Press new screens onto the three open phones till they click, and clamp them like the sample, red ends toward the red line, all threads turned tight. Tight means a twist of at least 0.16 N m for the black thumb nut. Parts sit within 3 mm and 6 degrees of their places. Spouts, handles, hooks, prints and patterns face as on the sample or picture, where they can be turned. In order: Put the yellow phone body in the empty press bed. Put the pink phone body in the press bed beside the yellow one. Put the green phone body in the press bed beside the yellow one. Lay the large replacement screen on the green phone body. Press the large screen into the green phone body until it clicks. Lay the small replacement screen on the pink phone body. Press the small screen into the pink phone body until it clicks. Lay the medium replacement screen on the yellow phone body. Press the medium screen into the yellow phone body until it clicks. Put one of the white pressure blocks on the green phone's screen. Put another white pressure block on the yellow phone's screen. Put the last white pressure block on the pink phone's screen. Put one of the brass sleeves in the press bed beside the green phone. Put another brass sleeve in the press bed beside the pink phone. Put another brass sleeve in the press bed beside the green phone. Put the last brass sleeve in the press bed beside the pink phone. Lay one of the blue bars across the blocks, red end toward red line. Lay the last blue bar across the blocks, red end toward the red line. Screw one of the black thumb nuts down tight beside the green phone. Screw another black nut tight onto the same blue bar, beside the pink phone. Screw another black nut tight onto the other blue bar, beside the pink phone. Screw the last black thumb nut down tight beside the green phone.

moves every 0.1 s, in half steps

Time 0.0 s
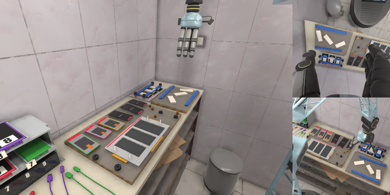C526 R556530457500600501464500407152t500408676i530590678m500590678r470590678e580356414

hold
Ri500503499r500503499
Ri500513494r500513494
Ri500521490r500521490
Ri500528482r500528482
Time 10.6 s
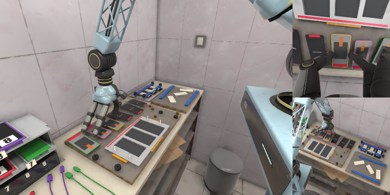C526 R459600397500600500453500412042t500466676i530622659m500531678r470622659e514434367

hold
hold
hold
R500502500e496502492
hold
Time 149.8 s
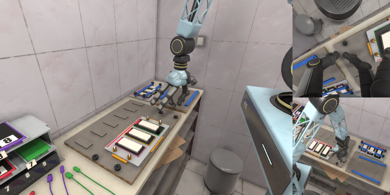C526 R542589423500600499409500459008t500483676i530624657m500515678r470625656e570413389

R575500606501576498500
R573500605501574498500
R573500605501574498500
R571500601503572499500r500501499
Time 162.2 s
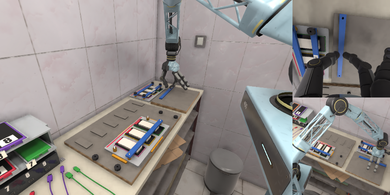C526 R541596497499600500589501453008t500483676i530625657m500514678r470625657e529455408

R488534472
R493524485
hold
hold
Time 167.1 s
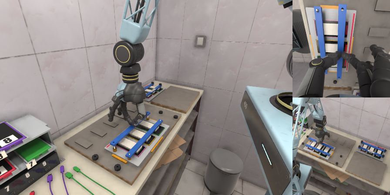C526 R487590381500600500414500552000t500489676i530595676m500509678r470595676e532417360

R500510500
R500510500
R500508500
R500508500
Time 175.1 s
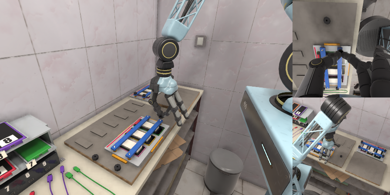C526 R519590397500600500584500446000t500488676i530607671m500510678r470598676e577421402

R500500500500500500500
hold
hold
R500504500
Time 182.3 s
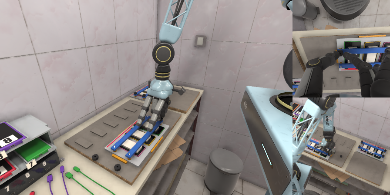C526 R518593396500600500440500420010t500482676i530625657m500516678r470618663e559416387

R503502499500386500500r500503497
R503502499500388500500e541516546
R502500501499392502500
R502500501499396502500m500499500r500509492
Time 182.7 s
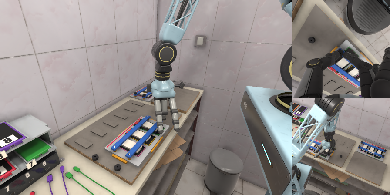C526 R518593396500600500527500404010t500483676i530625657m500516678r470615665e568419396

R502500501499398502500t500504500m500496500
R502502501500398500500m500495500
R503502502500422500500t500504500m500495500
R502500501500462500500t500504500m500495500
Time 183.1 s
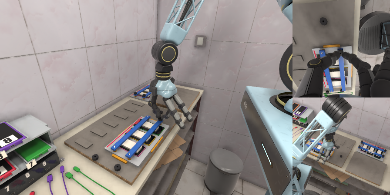C526 R519593397500600500582500442004t500485676i530625657m500512678r470620661e575423404

R501502498500514500500t500504500m500495500
R499502497500562500500t500505500
R498502496500594500500t500501500m500498499
R495504497500606500500t500503498i500497503m500493497r500503497
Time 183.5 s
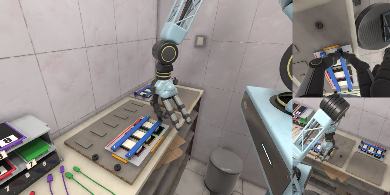C526 R519593396500600500560500420000t500488676i530625657m500510679r470620661e572421400

R497504498500608500500t500507496i500493506m500487494r500499501
R496504499500610500500t500509496m500485493r500495504
R496502499500614500500i500492506m500485493r500493506
R496502499500616500500i500492506r500492506
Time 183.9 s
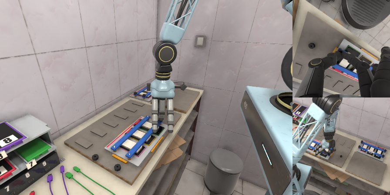C526 R518593396500600500487500401000t500487676i530618662m500510678r470615665e563417391

R496502502501618498500i500492506r500494504
R496502502501618498500i500492505
R498504503500618500500i500492505r500497502
R498504503500618500500i500492505r500495503
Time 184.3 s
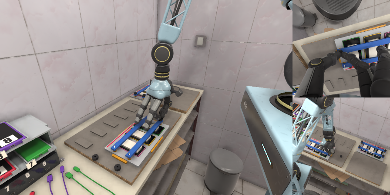C526 R517593396500600500419500442000t500487676i530608669m500510678r470609670e555415384

R499504504500620500500i500492505
R501504503503620499500i500492505
R502502504503618499500i500493503r500497502
R502502504501618498500
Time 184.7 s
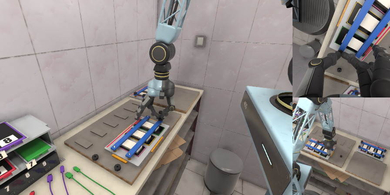C526 R517593397500600500402500521000t500487676i530599675m500510678r470604672e549414377

R502502504500620500500
R503502502501620498500i500497501
R504502501501618498500r500501499
R504502501501618498500
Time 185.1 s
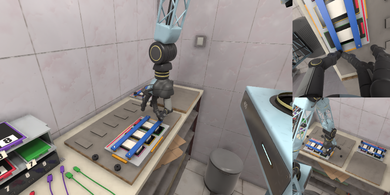C526 R518593398500600500450501587000t500487676i530595676m500510678r470603673e544414371

R504502501503618499500
R506502499501618498500r500498501
R506502499501618498500e472504473
R504502498501618498500r500496502
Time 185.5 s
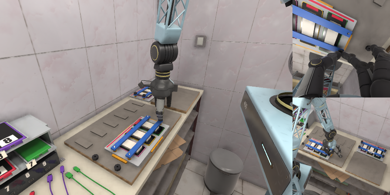C526 R518593398500600500530500595000t500487676i530595676m500510678r470602673e538415365

R504502498501618498500
R502502497501618498500
R503502495501618498500r500498501
R502502497501618498500
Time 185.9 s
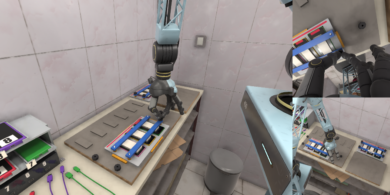C526 R519593397500600500591500542000t500487676i530595676m500510678r470600674e532416358

R501502496501618498500t500509496r500498501
R501502496501616498500t500506497i500507497m500489495r500504497
R499502494501612498500t500500499i500520489m500498498r500515491
R499502497500578500500t500496500i500522487m500505500r500522486
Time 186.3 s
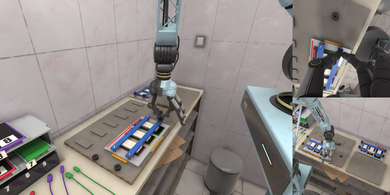C526 R519593397500600500593500463000t500487676i530601673m500510678r470603672e524419348

R498502499500534500500t500495500i500523484m500506500r500522484
Rt500495501m500507501r500512490
Rt500494501m500503500
R499500502500498500500m500501500r500505496
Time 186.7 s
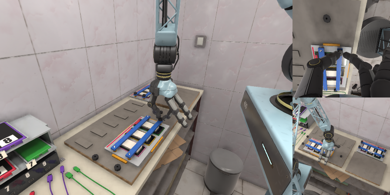C526 R519593396500600500586500450008t500485675i530623659m500515678r470619662e523420347

R501500503500466500500t500495501r500505496
R501500503500424500500t500496501i500501499r500508493
R499500504500398500500r500504496
R499498504500390500500t500499501
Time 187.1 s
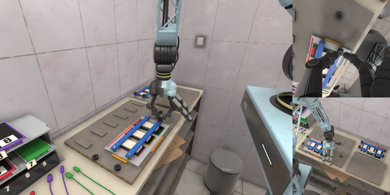C526 R519593397500600500600500491013t500480676i530624657m500516678r470625657e526418352

R499498504500388500500t500502500
R499498502499386502500
R499500502499386502500
R499500502499388502500
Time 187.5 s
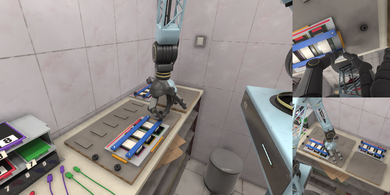C526 R519593397500600500581500559012t500481676i530625657m500516678r470625657e534416360

R497498501500388500500
R497498501500388500500t500501500
R497500501498388499500
R497500501497390501500
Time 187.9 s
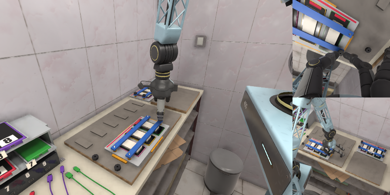C526 R518593398500600501503499600011t500482676i530625657m500516678r470625657e539415366

R497500501497388501500
R498498499499388502500
R498498499499388502500
R499500497499388502500
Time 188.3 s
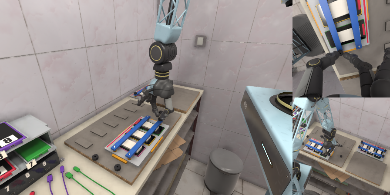C526 R517593398500600500430500571010t500482676i530625657m500516678r470625657e545414372

R499500497500388500500
R498500496500388500500
R498500496500390500500
R502502497497390501500
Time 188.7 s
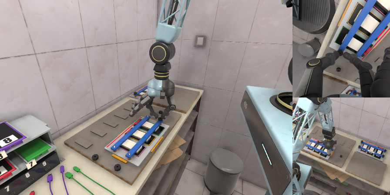C526 R517592397500600501400500498010t500482676i530625657m500516678r470625657e550414378

R502502497497388501500
R501500498499388502500
R501500498500388500500
R502500497500388500500
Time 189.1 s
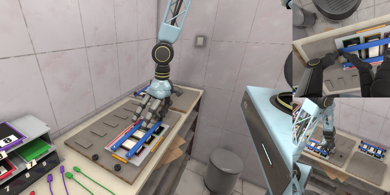C526 R517593396500600500433500426010t500482676i530625657m500516678r470625657e557416385

R504502498499388502500e541512543
R503502499499388502500
R504500501500390500500
R502500501500392500500t500501500
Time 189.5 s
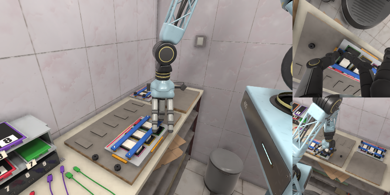C526 R518593396500600500507500400010t500482676i530625657m500516678r470625657e565418393

R502500501500394500500t500504500m500496500
R503502502499396502500t500505500m500495500
R502500501499418502500t500505500m500495500e539520539
R501500498500458500500t500506500m500495500
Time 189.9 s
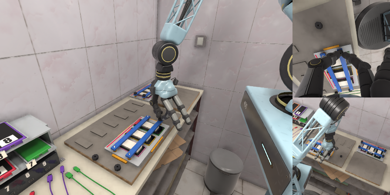C526 R519593396500600500566500425004t500485676i530625657m500512678r470625657e573422402

R498502499500510500500t500506500m500495500
R498502496500560500500t500503498i500499501m500496498r500499501
R498502496498592499500t500505497i500494505m500490495r500494505
R497504498498606499500t500509495i500493506m500485492r500493506
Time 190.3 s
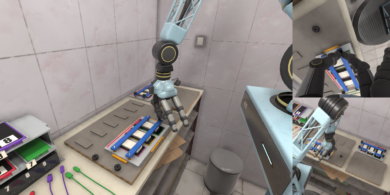C526 R518593396500600500546500411000t500488676i530624658m500510678r470624658e570420398

R498502499500610500500i500492506r500492506
R498502499501612498500i500492506m500486494r500492506
R497502501501612498500i500492506r500492506
R499502502500614500500i500492505r500492505
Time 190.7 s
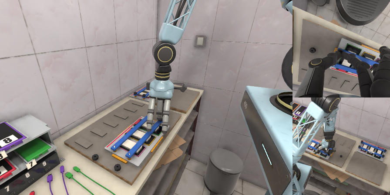C526 R518593396500600500470500405000t500488676i530614665m500510678r470614665e561417390

R499502502500614500500i500492505r500492505
R499502502500614500500i500492505r500492505
R499502502501614498500i500492505r500492505
R499502502501614498500i500492505r500492505
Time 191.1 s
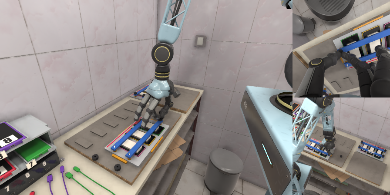C526 R517593397500600500415500447000t500488676i530606670m500510678r470606670e554415382

R501502503500614500500i500491504r500491504
R502502501500614500500i500493503r500492504
R502502501500614500500
R502502501501614498500
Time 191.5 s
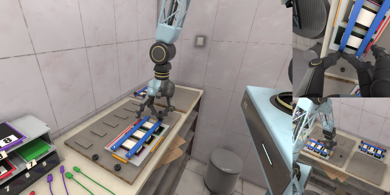C526 R517593397500600500403500525000t500488676i530596675m500509678r470596675e549414377

R502502501501614498500
R503502499501614498500
R503502499500614500500
R503502499500614500500
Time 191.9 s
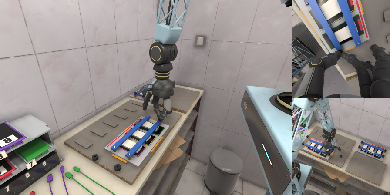C526 R518593398500600500461500592000t500488676i530596675m500509678r470595676e543414370

R503502499500614500500
R503502499501612498500
R501502498501612498500
R501502498501614498500
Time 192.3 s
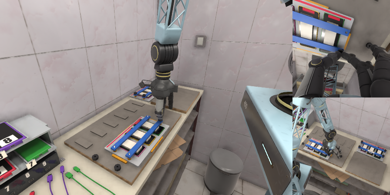C526 R519593398500600500539500592000t500488676i530596675m500510678r470595676e537415364

R501502498501614498500
R501502498500614500500
R501502498500614500500e471508465
R499500497501614498500
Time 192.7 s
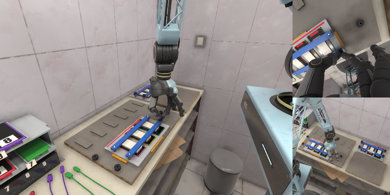C526 R519593397500600499594501535000t500488676i530596675m500509678r470595676e531416357

R499500497501612498500t500509496m500487494r500501500
R499500497501610498500t500505498i500508496m500492496r500509495
R499500497501602498500t500499499i500520489m500500498r500517491
R498500499501566498500t500495500i500527482m500506500r500528482
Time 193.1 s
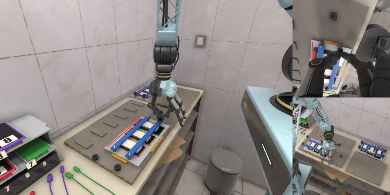C526 R519593396500600500591500459000t500487676i530603672m500509678r470602673e523419347

Rt500494500i500520487m500507500
Ri500512490m500507501r500513490
Rm500503501r500505495
Rt500499500
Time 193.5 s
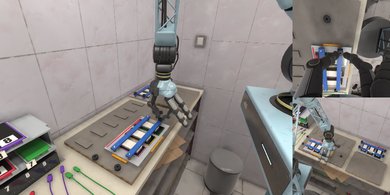C526 R519593396500600500586500449011t500482676i530623658m500516678r470623659e522420346

hold
R502500501500478500500m500499500r500503497
R502500501499436502500r500503497
R502500504499404502500r500503497
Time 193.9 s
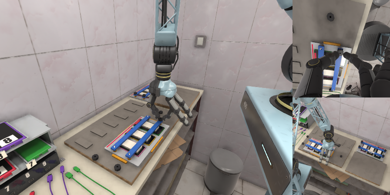C526 R519593396500600500594500467011t500482676i530624657m500516678r470620661e524419348

R501498506499390502500
R501500503500388500500r500503497
R499498502500388500500r500503497
R498498503500388500500r500503497
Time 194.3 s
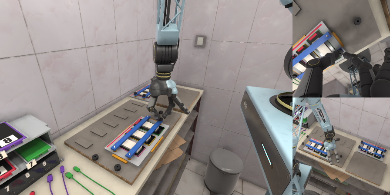C526 R519593397500600500590500544011t500482676i530624657m500516678r470618663e531416356

R498498503499388502500r500503497
R499500502499388502500r500503497
R499500502499390502500r500504496
R497500501500388500500
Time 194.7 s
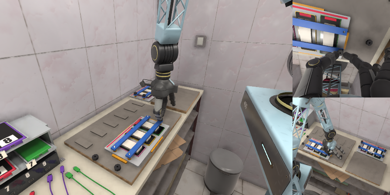C526 R519593398500600500530500595011t500482676i530624657m500516678r470615665e538415364

R497498501500388500500r500506495
R497498501498388499500
R497500498497390501500
R497502498497390501500r500505496
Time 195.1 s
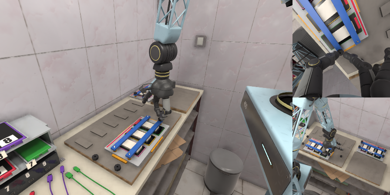C526 R518593398500600500460500592011t500482676i530624657m500516678r470618663e543414370

R499500497499390502500r500505496
R499500497500388500500r500505496
R498500496500388500500r500505496e529502535
R498502496500388500500
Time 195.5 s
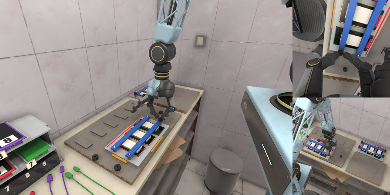C526 R517593397500600501403500526011t500482676i530624657m500516678r470623659e548414376

R501500498497390501500
R502500497497390501500
R501500498499390502500r500502498
R502502497499388502500
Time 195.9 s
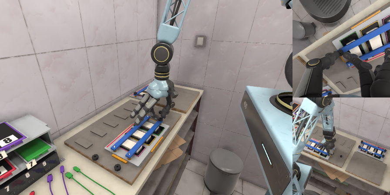C526 R517593397500600500410500457011t500482676i530624657m500516678r470623659e555415383

R502502497500388500500
R503500499500388500500
R503500499499390502500r500503497
R503500499499390502500t500503500m500497500r500502498
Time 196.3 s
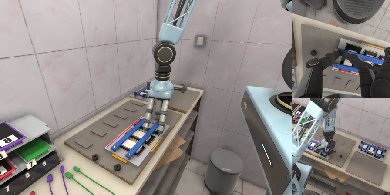C526 R518593396500600500478500402011t500482676i530624657m500516678r470623659e562417391

R503502499500392500500t500505500m500495500
R502502501500408500500m500495500
R502500501500450500500t500505500m500495500
R500500500499484502500t500505500m500494500
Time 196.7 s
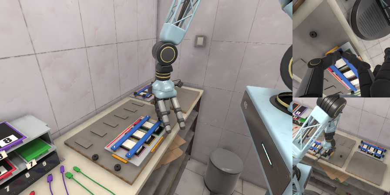C526 R519593396500600500539500408003t500486676i530624657m500512678r470622660e568420397

Rt500505500
Rt500501499m500496498
R499502502500516500500t500507497i500498502m500489495r500500499
R498502499500548500500t500512494i500495504m500481490r500497503
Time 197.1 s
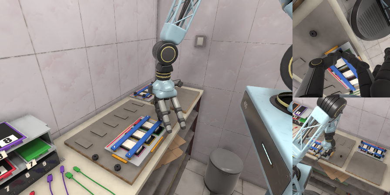C526 R518593396500600500539500408000t500488676i530624657m500509679r470622660e569420397

R498500499500576500500t500514493i500493506m500478488r500493505
R497500501501588498500i500492506r500493506
R497500501501590498500i500492506r500493505
R497500501500588500500i500492506r500492505
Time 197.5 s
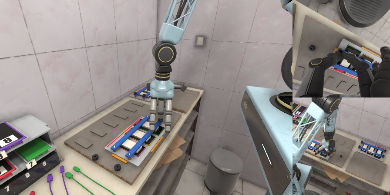C526 R518593396500600500481500402000t500488676i530616663m500509678r470613667e562417391

R499500502500588500500i500492505m500478489r500492505
R499500502500588500500i500492505r500492505
R499502502501586498500i500492505r500492505
R499502502500586500500i500493504
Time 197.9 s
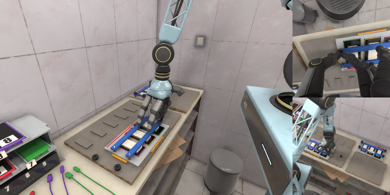C526 R517593396500600500426500432000t500488676i530607669m500509678r470604672e556416385

R499502502500586500500i500493504
R502502501501588498500i500493504
R500502500501588498500
R502502501501586498500i500494503
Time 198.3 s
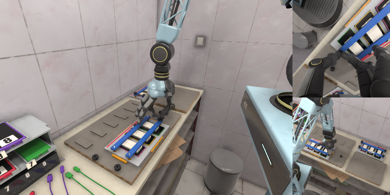C526 R517593397500600500401500489000t500487676i530599674m500509678r470600675e551415380

R502502501500586500500
R502502501500586500500
R502502501501586498500
R502502501501586498500
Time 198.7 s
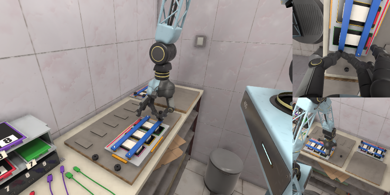C526 R517593397500600500409500542000t500487676i530595676m500509678r470600675e547415375

R502502501501586498500
R503502499500588500500
R503500499500588500500
R503500499500586500500
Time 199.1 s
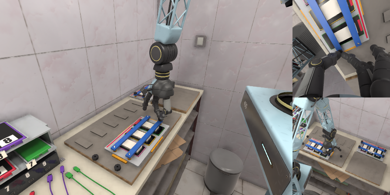C526 R518593398500600500458500591000t500487676i530595676m500509678r470600675e543414371

R503502499501586498500
R503500499499586497500
R501500498498586499500
R501500498500586500500
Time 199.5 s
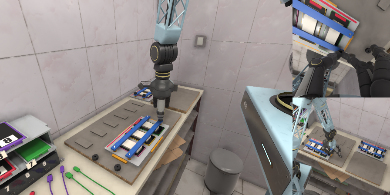C526 R518593398500600500519500598000t500487676i530595676m500509678r470600675e539415366

R501500498501588498500
R501500498501588498500
R501500498500586500500
R501500498500586500500
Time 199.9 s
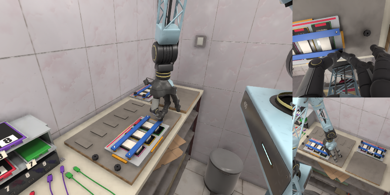C526 R519593398500600500573500568000t500488676i530595676m500509678r470600675e534416360

R501500498500586500500
R499500497501588498500
R501500498500588500500e476508471
R499500497500588500500
